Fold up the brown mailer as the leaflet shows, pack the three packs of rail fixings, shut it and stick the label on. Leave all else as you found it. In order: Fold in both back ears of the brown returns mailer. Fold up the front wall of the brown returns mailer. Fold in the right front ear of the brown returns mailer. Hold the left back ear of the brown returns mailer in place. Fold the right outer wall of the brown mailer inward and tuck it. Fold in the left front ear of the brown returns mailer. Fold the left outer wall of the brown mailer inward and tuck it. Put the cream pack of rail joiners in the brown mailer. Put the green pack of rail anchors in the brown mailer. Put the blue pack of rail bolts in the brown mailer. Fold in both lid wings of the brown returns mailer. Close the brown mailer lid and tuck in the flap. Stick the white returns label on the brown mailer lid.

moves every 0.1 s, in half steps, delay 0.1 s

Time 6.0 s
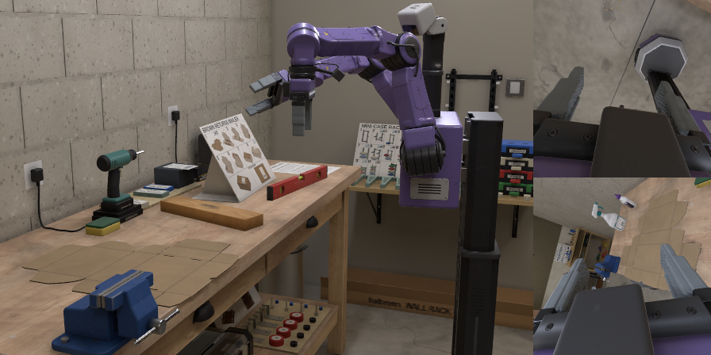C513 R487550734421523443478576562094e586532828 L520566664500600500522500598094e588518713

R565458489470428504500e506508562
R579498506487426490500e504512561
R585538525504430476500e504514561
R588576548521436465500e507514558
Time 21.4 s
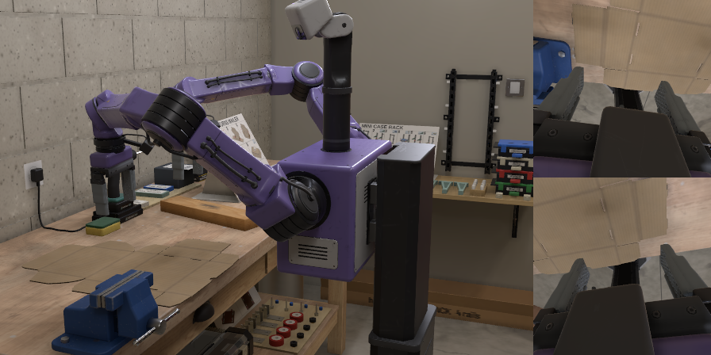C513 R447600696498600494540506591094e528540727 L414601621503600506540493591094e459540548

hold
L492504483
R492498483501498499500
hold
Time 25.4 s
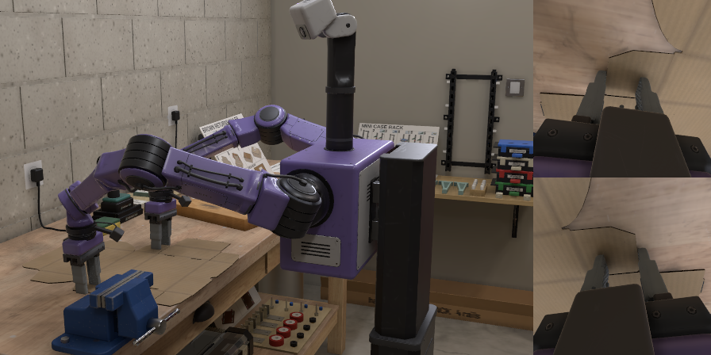C513 R423653706497600493537508593040e502570724 L392653629503600507537492593040e441565567

R506502574e517516528 L509502582
R504502566 L509502574504500499500
R503502554 L507502561
R500502531 L506502542
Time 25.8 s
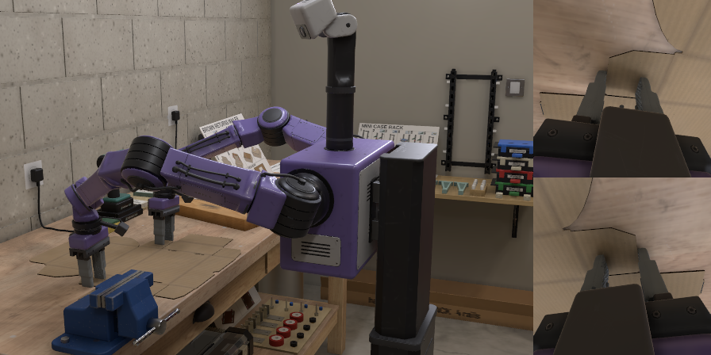C513 R424653716497600492537508593040e505571727 L393653639503600507537492593040e440567575

R499500513 L506502528
R497498500 L504500518
R496494496 L504496516
R496484493 L506486514
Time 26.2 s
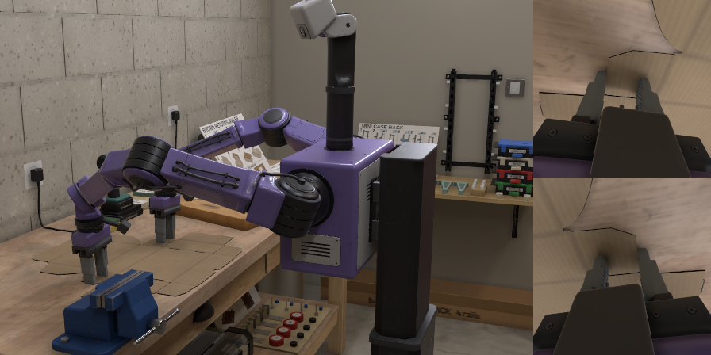C513 R424653719497600493537508593041e505572728 L393653641503600507537492593040e440568577

R496474490497500500500 L506474514
R494462483490500504500 L508460517510500496500
R494452477482500507500 L511450520518500493500
R490446470473500510500 L513446527528500489500
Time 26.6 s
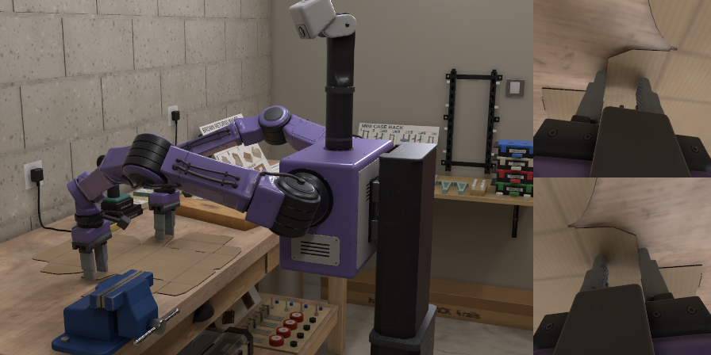C513 R423649718496600491537510592042e506570728 L393649642504599509537490593041e441566576

R487446465466500514500 L514444534534500486500
R484450459462500516500 L517448540538500484500e494510455
R483456455459500516500 L520454545540500483500
R482464451462500516500 L521462549538500484500
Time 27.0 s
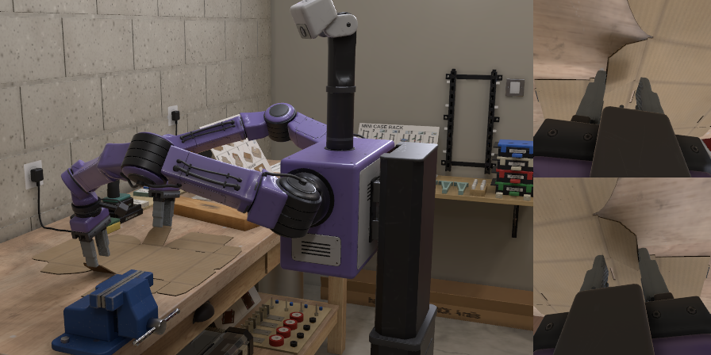C513 R422640714490596476536526589041e509569731 L395640646510596525536473590040e440565570

R479472448465500513500 L523472554534500486500
R479484445473500510500e499520507 L523482557527500487500
R477494441 L525492559
R476506439492500500500 L525506562508500494500
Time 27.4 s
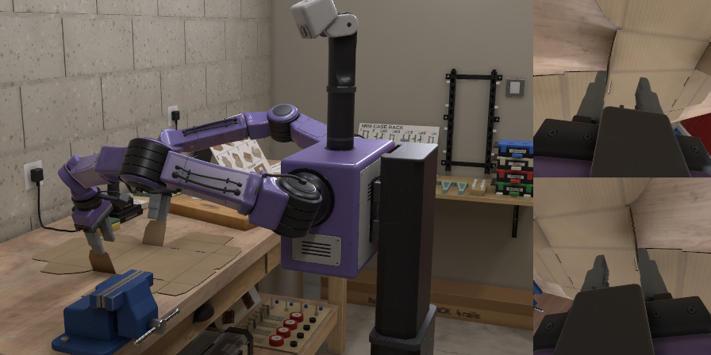C513 R419634707484591462534541585040e510570733 L397634653515591539534459585039e440567568

R476518436500500497500 L528518565499500499500
R475532438508500494500 L525532565492500503500
R475546441513500493500 L524546561487500504500
R477556446513500493500 L521558555486502503500
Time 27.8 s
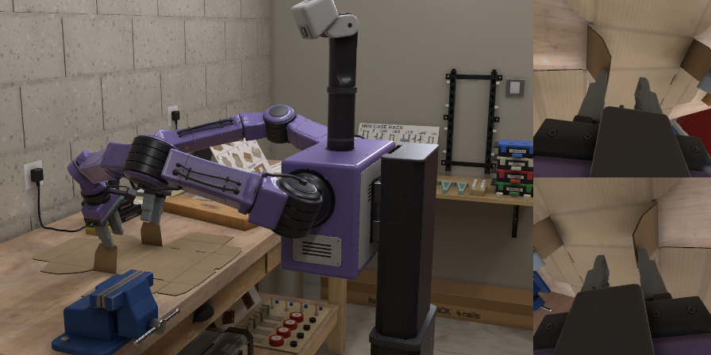C513 R416637698486592464534538586040e505570728 L402637662515592536534461586039e440567576

R476548451510500496500 L517548551492500506500
R486554458508502506500 L518554538496498510500
R490562467508504511500e492516494 L516560530503494514500
R494554483507504513500 L510554518504494513500
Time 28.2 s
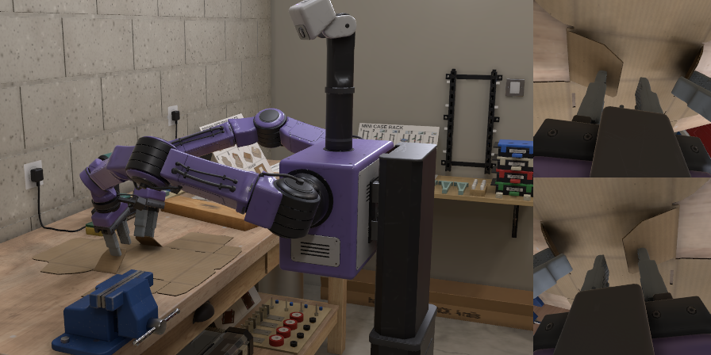C513 R413645691485594469535534587040e501572723 L404645669511594533535465587039e441569583

R496538493 L503538511504496510500
hold
R500506500 L500506500
R500492500 L500492497
